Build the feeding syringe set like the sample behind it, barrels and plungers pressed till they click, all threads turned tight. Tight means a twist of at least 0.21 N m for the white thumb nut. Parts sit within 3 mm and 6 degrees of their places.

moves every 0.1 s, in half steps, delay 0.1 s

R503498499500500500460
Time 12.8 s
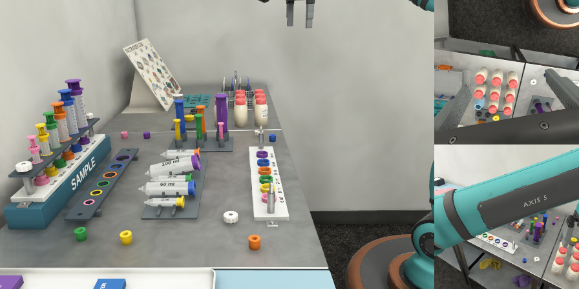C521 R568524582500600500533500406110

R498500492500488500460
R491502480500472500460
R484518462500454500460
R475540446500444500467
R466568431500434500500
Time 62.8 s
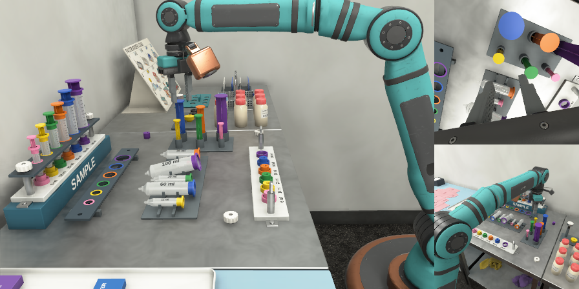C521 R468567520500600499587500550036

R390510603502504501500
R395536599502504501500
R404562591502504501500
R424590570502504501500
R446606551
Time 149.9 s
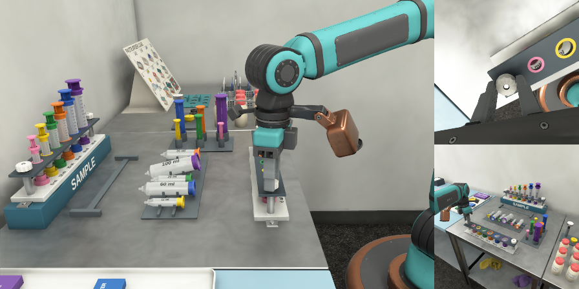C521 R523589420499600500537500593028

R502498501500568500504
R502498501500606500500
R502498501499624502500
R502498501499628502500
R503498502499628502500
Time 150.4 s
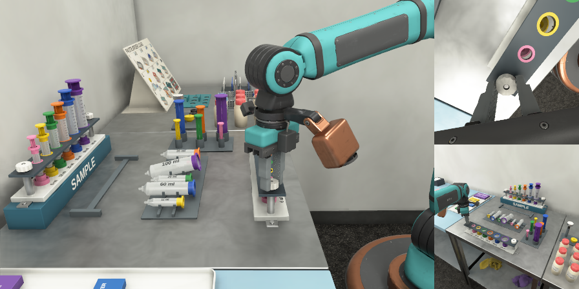C521 R523589420500600501580500561028

R503498502497628501500
R503498502497628501500
R503498502499628502500
R503498502499628502500
R503498502499628502500
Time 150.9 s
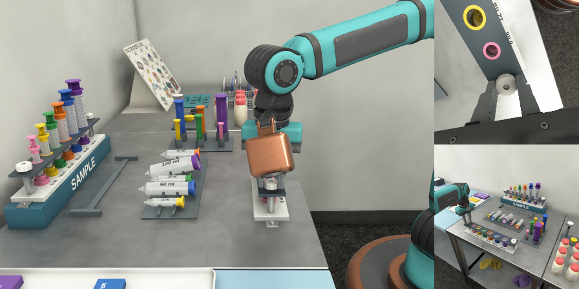C521 R523589420500600500594500465028

R503498502499630502500
R504498500500630500500
R504498500500628500500
R504498500500628500500
R504498500500628500500
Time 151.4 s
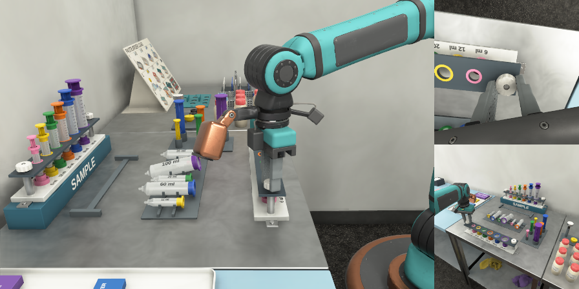C521 R522589420499600500520500402028

R504498500500628500500
R504496500500628500500
R504496500500628500500
R506496499499628502500
R506496499499628502500
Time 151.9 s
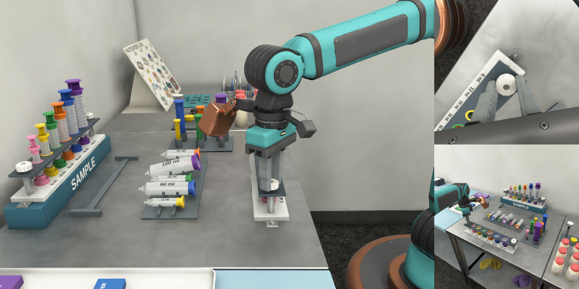C521 R523589420499600501428500431028

R506496499497628501500
R504496498497630501500
R504496498497630501500
R503496499497628501500
R503496499497628501500
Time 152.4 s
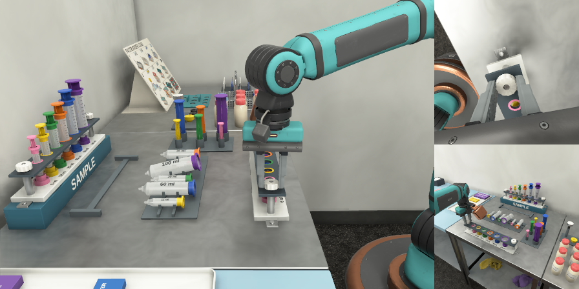C521 R523589420499600501403499525028

R503496499497604501500
R503496499498562499500
hold
hold
hold
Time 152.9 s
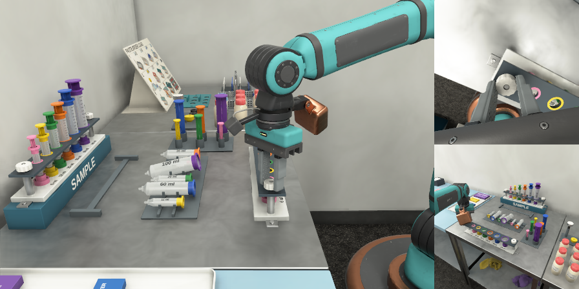C521 R523589420499600501439499580028

R503496499500500500510
hold
R503498499
hold
R502500501498492499500
